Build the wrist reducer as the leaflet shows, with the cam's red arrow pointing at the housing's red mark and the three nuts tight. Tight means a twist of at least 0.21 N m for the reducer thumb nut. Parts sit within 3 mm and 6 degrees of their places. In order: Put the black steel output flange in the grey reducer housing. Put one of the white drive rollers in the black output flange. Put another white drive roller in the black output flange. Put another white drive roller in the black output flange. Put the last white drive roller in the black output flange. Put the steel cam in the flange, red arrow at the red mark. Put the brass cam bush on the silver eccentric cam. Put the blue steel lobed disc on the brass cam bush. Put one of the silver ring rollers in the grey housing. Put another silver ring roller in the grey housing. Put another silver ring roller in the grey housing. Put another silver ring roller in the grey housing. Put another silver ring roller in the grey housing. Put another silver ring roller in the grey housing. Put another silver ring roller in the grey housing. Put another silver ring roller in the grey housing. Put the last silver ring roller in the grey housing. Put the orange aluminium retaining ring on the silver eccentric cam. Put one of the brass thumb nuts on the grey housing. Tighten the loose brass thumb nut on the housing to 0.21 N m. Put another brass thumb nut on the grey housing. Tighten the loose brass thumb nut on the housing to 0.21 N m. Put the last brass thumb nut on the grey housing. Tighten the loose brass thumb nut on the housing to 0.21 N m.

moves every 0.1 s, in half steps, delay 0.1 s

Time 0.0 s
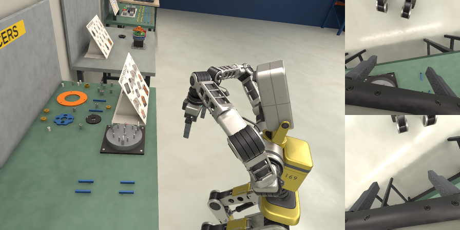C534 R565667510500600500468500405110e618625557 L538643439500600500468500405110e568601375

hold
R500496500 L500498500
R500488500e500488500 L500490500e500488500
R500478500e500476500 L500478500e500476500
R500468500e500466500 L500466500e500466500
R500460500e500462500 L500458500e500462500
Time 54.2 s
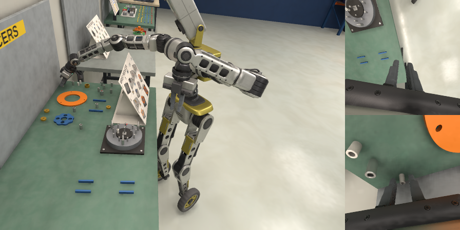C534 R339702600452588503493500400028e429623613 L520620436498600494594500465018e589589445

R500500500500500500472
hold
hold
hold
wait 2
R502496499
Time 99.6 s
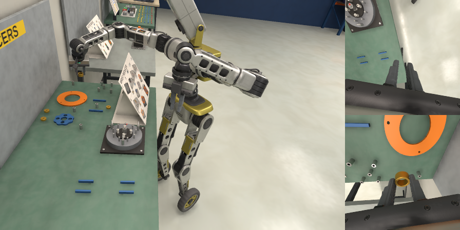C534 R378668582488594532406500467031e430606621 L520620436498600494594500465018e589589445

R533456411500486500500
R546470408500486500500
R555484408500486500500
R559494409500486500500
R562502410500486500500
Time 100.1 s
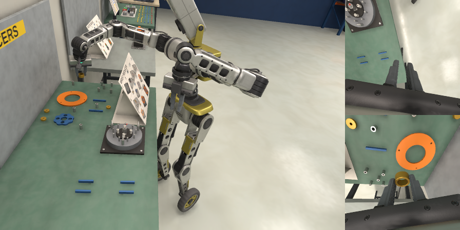C534 R389659558484594531411500455031e427601608 L520620436498600494594500465018e589589445

R564502410500486500500e499490436
R564500410500486500500
R562498410500488500500
R562500412500488500500
R562500412498486500500
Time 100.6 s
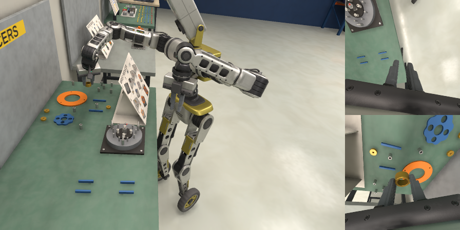C534 R406659534480594529417500444031e428599591 L520620436498600494594500465018e589589445

R562500412498486500500
R564500410500486500500
R564500410500486500500
R564500410500486500500
R564502412500488500500
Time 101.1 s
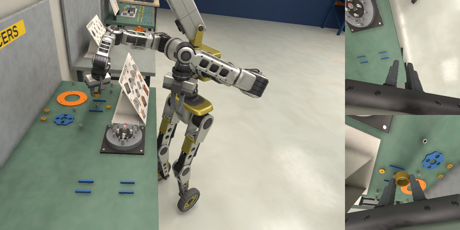C534 R423659510477594526425500434031e433600569 L520620436498600494594500465018e589589445

R569506416500486500500
R575516425498486500500
R581524435498486500500
R588534449500486500500
R592542460500486500500
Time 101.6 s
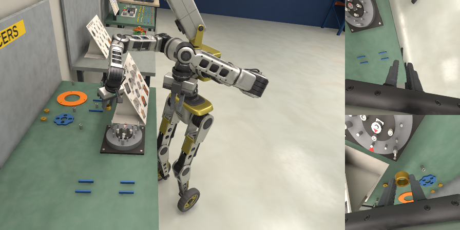C534 R443663490474594523434501425031e445602549 L520620436498600494594500465018e589589445

R589546470500486500500
R582550474500488500500
R556552482498492500500
R527550492
R506532499
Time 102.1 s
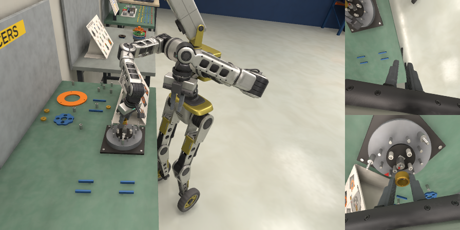C534 R463676483472594520442500419031e456610539 L520620436498600495594500465018e589589445

R500512500500500500500
hold
hold
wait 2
R501500502
hold
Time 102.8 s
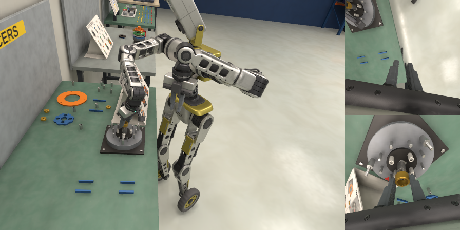C534 R464679483472594520442500419031e457612538 L520620436498600494594500465018e589589445

hold
hold
R499506498
R499512498
R500516498
R500512498
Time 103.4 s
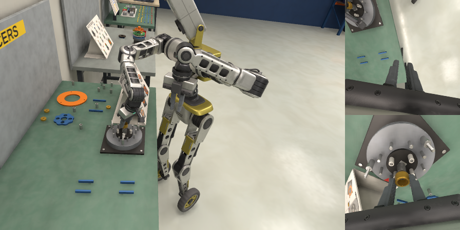C534 R464681483472594520442500419031e457613538 L520620436498600495594500465018e589589445

R500510498
R500508500
R500506500
hold
hold
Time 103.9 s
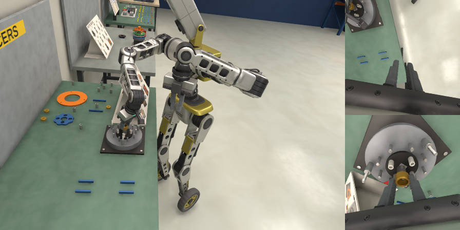C534 R464684482472594520442500419031e457614538 L520620436498600494594500465018e589589445

hold
R500508500
R500518500
R500524500
R500524500
R500522500
